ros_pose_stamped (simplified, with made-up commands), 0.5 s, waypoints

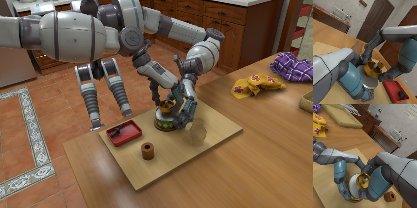R 661 141 919, -1 1 -100, 83 56 0, 46, tips 21 24 153, 34 92 155, 9 91 154. L 658 150 866, 17 -87 -47, -98 -19 -1, 84, tips 22 -7 153, 30 -111 155, 6 -111 155. Base. Camera 1278 -120 1388, -77 28 -57, 38 92 -7
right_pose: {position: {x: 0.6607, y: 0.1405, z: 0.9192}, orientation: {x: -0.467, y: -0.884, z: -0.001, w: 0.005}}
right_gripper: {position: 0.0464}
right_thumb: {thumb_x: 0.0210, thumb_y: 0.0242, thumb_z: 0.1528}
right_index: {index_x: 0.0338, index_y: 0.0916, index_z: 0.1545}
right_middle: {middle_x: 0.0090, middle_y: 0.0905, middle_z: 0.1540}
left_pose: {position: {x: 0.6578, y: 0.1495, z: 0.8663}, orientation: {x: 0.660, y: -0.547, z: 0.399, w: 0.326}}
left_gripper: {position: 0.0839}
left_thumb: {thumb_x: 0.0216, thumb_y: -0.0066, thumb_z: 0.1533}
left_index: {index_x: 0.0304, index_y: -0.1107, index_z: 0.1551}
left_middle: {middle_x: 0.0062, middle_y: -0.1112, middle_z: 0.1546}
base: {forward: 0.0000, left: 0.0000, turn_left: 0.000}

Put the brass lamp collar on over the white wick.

right_pose: {position: {x: 0.6588, y: 0.1413, z: 0.9172}, orientation: {x: -0.688, y: -0.726, z: 0.002, w: 0.005}}
right_gripper: {position: 0.0320}
right_thumb: {thumb_x: 0.0232, thumb_y: 0.0407, thumb_z: 0.1498}
right_index: {index_x: 0.0324, index_y: 0.0834, index_z: 0.1528}
right_middle: {middle_x: 0.0088, middle_y: 0.0826, middle_z: 0.1520}
left_pose: {position: {x: 0.6576, y: 0.1491, z: 0.8663}, orientation: {x: 0.659, y: -0.548, z: 0.399, w: 0.325}}
left_gripper: {position: 0.0690}
left_thumb: {thumb_x: 0.0192, thumb_y: -0.0237, thumb_z: 0.1530}
left_index: {index_x: 0.0283, index_y: -0.1001, index_z: 0.1552}
left_middle: {middle_x: 0.0059, middle_y: -0.1040, middle_z: 0.1535}
base: {forward: 0.0000, left: -0.0001, turn_left: 0.000}
